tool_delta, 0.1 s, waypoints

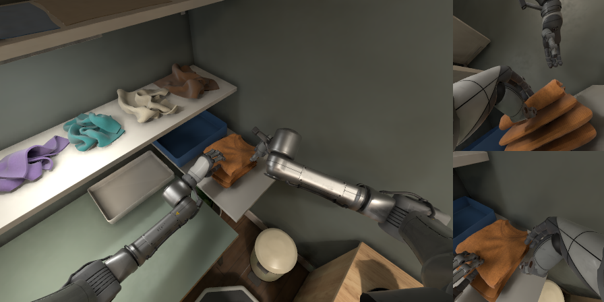R 115 602 493, -47 88 9, 50 18 84, 43, tips 14 22 134, 25 80 135, 7 80 135, -11 81 132. L -27 673 508, 56 53 64, -34 85 -40, 25, tips 15 -29 135, 25 -70 135, 7 -71 135, -11 -71 131. Base. Camera 1623, 0 76 65, 100 0 0

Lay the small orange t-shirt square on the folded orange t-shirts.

R499500500500500500501t500500500i500501500r500500500 L500501502502500501502t500501500i500500500m500500500r500501500 B500500500
